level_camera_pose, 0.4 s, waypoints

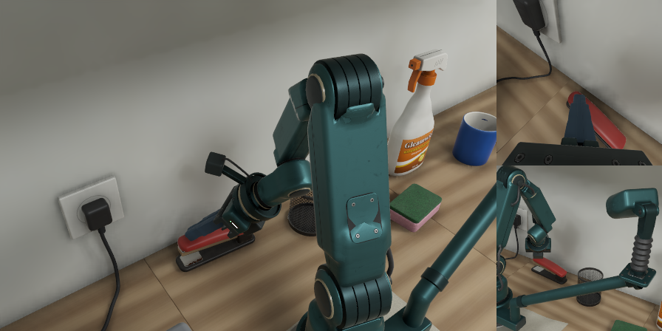R -85 567 527, -65 72 24, 35 0 94, 0. Camera 641, 0 63 78, 100 -1 0
R479642382435572524535500594000

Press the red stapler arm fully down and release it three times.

R478645381
